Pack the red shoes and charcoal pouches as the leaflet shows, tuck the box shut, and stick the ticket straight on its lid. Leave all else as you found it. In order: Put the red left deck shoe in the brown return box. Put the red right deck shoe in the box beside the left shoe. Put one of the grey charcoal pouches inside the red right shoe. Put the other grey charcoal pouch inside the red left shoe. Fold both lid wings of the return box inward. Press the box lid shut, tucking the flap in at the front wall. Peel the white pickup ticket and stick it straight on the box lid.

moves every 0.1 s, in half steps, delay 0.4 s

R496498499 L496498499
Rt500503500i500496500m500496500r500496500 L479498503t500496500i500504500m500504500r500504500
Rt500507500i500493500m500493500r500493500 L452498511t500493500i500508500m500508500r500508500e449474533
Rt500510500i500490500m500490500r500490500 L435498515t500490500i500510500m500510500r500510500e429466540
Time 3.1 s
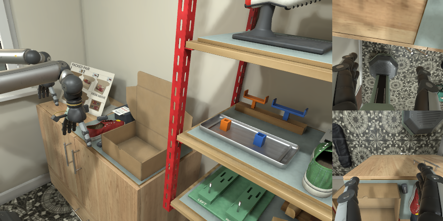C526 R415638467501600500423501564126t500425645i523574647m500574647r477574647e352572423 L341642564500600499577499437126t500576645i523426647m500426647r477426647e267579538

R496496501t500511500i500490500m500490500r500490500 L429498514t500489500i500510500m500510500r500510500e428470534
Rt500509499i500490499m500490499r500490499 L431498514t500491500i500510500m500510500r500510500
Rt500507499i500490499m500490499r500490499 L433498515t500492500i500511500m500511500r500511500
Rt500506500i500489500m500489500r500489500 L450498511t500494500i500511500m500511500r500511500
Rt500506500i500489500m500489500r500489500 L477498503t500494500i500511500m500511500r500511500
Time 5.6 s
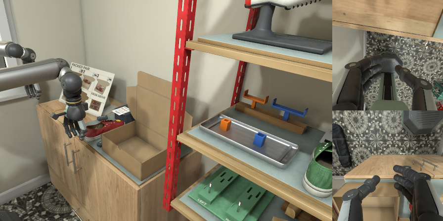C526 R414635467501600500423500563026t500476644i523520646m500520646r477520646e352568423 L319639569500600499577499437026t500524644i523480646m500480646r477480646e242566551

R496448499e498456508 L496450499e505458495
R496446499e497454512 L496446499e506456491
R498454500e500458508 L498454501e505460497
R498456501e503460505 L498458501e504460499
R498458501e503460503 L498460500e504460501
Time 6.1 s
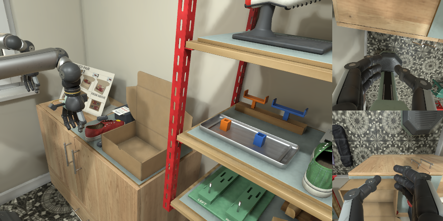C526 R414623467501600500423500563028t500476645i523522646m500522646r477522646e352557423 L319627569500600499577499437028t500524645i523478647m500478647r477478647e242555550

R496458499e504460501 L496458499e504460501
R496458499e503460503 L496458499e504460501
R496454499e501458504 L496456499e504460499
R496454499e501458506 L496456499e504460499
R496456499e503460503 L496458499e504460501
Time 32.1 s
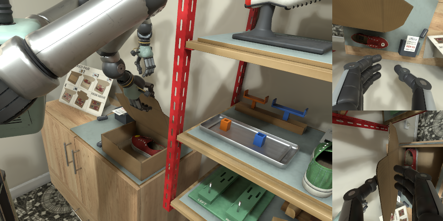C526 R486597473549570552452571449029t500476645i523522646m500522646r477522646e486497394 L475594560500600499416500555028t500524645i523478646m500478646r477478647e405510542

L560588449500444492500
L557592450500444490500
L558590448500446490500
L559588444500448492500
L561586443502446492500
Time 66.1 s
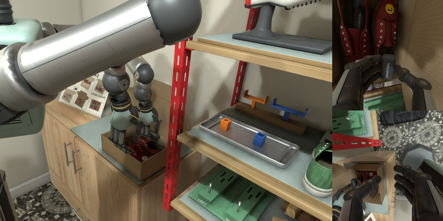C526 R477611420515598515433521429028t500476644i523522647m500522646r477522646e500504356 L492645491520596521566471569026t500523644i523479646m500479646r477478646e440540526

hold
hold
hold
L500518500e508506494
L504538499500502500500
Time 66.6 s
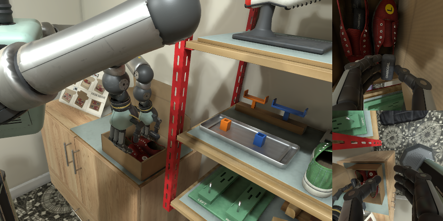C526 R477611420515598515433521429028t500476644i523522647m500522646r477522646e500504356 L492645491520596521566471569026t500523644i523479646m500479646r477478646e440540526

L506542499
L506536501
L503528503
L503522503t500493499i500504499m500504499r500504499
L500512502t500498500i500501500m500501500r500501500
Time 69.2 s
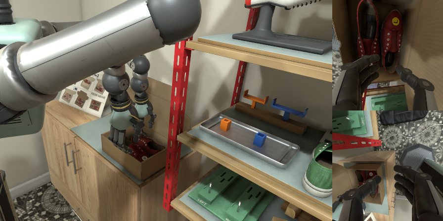C526 R477611420515598515433521429028t500476644i523522647m500522646r477522646e501504356 L481635492509599509569487571035t500528644i523474647m500475646r477475647e430534535

Lt500500501m500501500r500501500
Lt500499500m500501500
Lm500501500 B499501501
Lt500498500i500501500r500501500 B496504508
Lt500494498i500503499m500503499r500503499 B489511521
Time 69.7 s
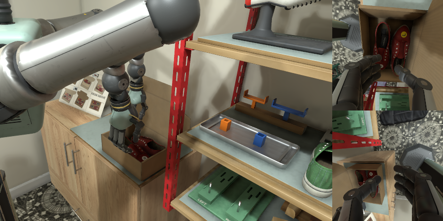C526 R477611420515598515433521429028t500476644i523522647m500522646r477522646e501504356 L473628494500600500569500572028t500524645i523478647m500478646r477479647e423529539

L493498502t500499500i500501500m500500501r500501500 B480520536
Li500499500r500499500 B473527549
Lm500499500 B467532560
B463535566
B460537570
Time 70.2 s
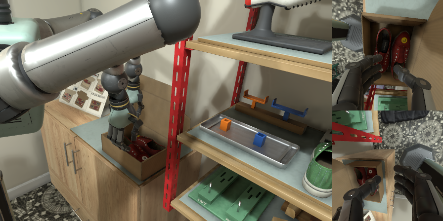C526 R469611430513598517439521424028t500476644i523522647m500522646r477522646e497504366 L459629503500600500563500577024t500521644i523480646m500479647r477480646e409529543

B461536570
B464534566
B468531559
B474525548
B481519536
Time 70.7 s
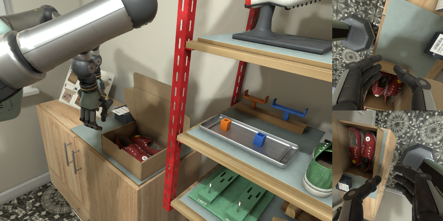C526 R434611457510598519458521412028t500476644i523522647m500522646r477522646e477504403 L408629527501600500544500590025t500522644i523479646m500479646r477479646e347529553

B489510520
hold
hold
hold
hold
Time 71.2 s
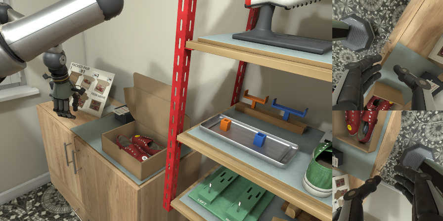C526 R408611471507598520473521406028t500476644i523522647m500522646r477522646e459504424 L370629535501600500529500596026t500522644i523479646m500479646r477479646e307529551

hold
hold
hold
hold
hold
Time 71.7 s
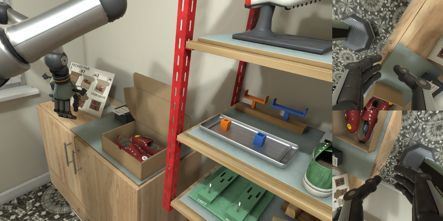C526 R409611470506598520473521406028t500476644i523522647m500522646r477522646e459504424 L372629535500600500529500596026t500522644i523479646m500479646r477479646e307529551

R530494505500512502500 L522490503501504496500t500501500i500499500m500499500r500499500
R560488515497524503500 L541482508500508492500
R586484519495524503500 L557476512498512489500
R604482521495518503500 L569474514498514489500
R613480519495514503500e523508438 L572474517499514487500
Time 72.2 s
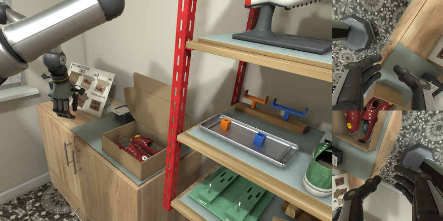C526 R411610471506598520469521407028t500476644i523522647m500522646r477522646e460504422 L373628535502600500530499595026t500522644i523479646m500479646r477479646e307529551

R614480515495512503500e514504450 L572474517501512488500
R613478511496512501500e512504458 L570472519499512487500
R613478502496514501500e510506465 L570472519499512487500
R611480492496516501500e510508465 L569474521498512489500
R611480482498516501500e506504466 L569474521498512489500
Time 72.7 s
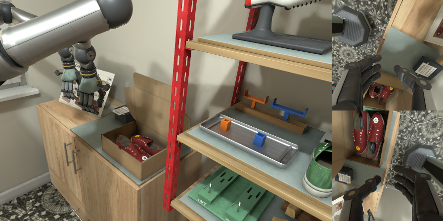C526 R440606476506599514453515413028t500476644i523522647m500522646r477522646e467506406 L392622540512599498541497591027t500523645i523478646m500478646r477478646e314527550

R611478473500518500500 L570474519497512487500
R607476472500522500500 L568474518497512487500
R608472477502526500500 L570474519497514487500
R609470485504528501500 L570474519497514487500
R608470497504528499500 L568474518497512487500
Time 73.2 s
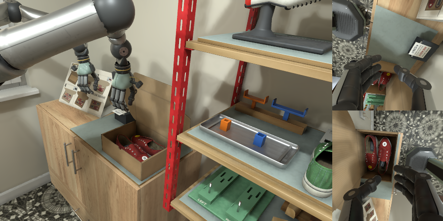C526 R471601473505599510441511420028t500476644i523522647m500522646r477522646e469508394 L412615546522597494551494586027t500523645i523478646m500478646r477478646e324526547

R609472510504530499500 L568474518497514487500
R606476521504530501500e494498560 L568474516495514486500
R604484531504530501500 L568474516496516485500
R586498537504526499500 L558478514496516485500
R565510538504520499500 L547482511495514486500
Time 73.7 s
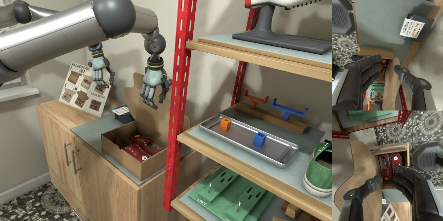C526 R503593470506599512422512439028t500476644i523522647m500522646r477522646e470509394 L432607551532594487561490579027t500523645i523478646m500478646r477478646e337526542

R534508523502512499500 L523490506
R507500506
L493496496500500498500
hold
hold
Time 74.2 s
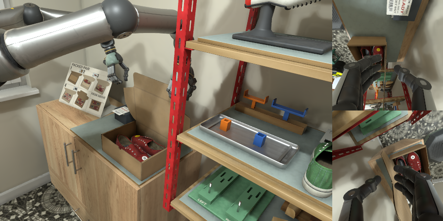C526 R524594478507599513410512457028t500476644i523522647m500522646r477522646e468513412 L448603555539589479569487571027t500523645i523478646m500478646r477478646e350527535

hold
R497502503 L496502501
R495500503 L494502501
R492498500
hold
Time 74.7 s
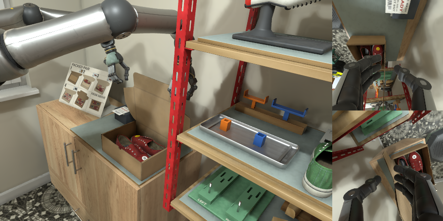C526 R524593478508599513410513457028t500476644i523522647m500522646r477522646e468513412 L447602554540589479569486571027t500523645i523478646m500478646r477478646e349527536

hold
R496498499
R498502500 L496502499
R496512501 L497516495500498500500
R496522501 L497530489500496500500
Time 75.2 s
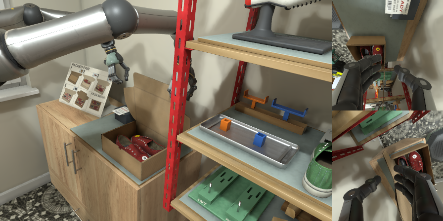C526 R524594478508599513411513457028t500476644i523522647m500522646r477522646e468513412 L447603555540589479569486571027t500523645i523478646m500478646r477478646e349527536

R496530501 L498538483498494500500
R498534501 L502540484
R498532501500498500500e504532515 L506540485500498498500
R498530501 L511536488
R498528501 L511534490
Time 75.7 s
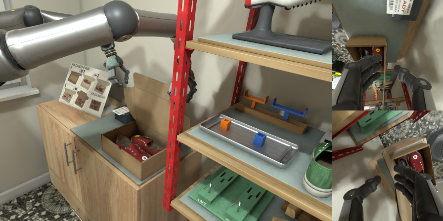C526 R524599479508599513410513457028t500476644i523522647m500522646r477522646e469515413 L447608553541589479567486573027t500523645i523478646m500478646r477478646e348531537

R497526503 L511530490
R498524501 L509528490
R498518501 L506520493
R496508501 L499512496
L497502497
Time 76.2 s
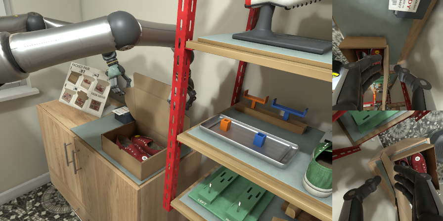C526 R525607480508599513411513457028t500476644i523522647m500522646r477522646e470521414 L451619550541589480566486574027t500523645i523478646m500478646r477478646e352538535

hold
Rt500501500i500498500m500498500r500498500 Lt500499500i500502500m500501500r500502500
Rt500504500i500495500m500496500r500496500 Lt500496500i500505500m500504500r500505500
Rm500496500r500496500
Ri500495500m500496500r500496500 Lt500496500i500505500m500504500r500505500
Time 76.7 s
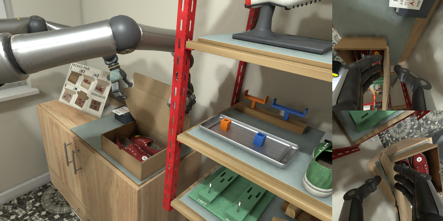C526 R525610480508599513411513457028t500476644i523522647m500522646r477522646e470523414 L452622549541589480566486574027t500523645i523478646m500478646r477478646e353540534

Rt500504500i500495500m500496500r500495500 Lt500496500i500505500m500504500r500505500
Ri500495500m500496500 Lt500496500i500505500m500504500r500505500
Rt500504501i500495500m500496500r500495500 Lt500496500i500505500m500504500r500505500
Rt500504501i500495500m500495500r500495500 Lt500496500i500505500m500504500r500505500
Rt500504500i500495500r500495500 Lt500496500i500505500m500504500r500505500
